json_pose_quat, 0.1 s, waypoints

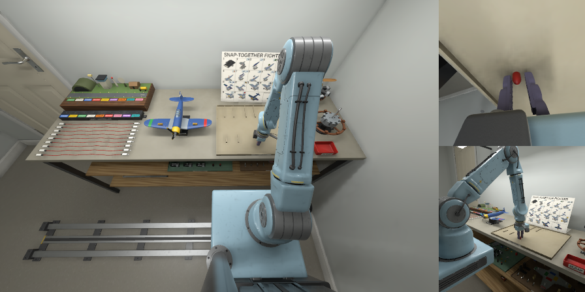R 462 -41 26, 0 0 -100, 99 -17 0, 20. Base. Camera 9 184 722, 53 0 -85, -1 -100 0
{"arm": {"position": [0.462, -0.041, 0.026], "rotation": [0.001, 0.765, 0.644, 0.000], "gripper": 0.020}, "base": [0.000, 0.000, 0.000]}

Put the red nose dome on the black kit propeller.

{"arm": {"position": [0.462, -0.041, 0.023]}}
